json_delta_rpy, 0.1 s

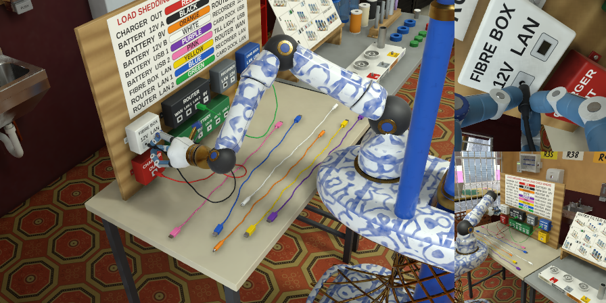R 603 364 179, 98 1 -22, -22 -1 -98, 7, tips 0 -16 144, 7 4 142, -8 6 143. Base. Camera -274 1088 975, 52 -61 -60, -80 -60 -8

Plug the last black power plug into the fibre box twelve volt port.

{"arm": {"position": {"x": -2.9, "y": -0.4, "z": -0.5}, "rotation": {"roll": 0.2, "pitch": -0.8, "yaw": 0.0}, "grip": 0.18, "index": {"index_x": 2.0, "index_y": 1.3, "index_z": 1.1}, "middle": {"middle_x": -1.9, "middle_y": 0.4, "middle_z": 1.3}}}
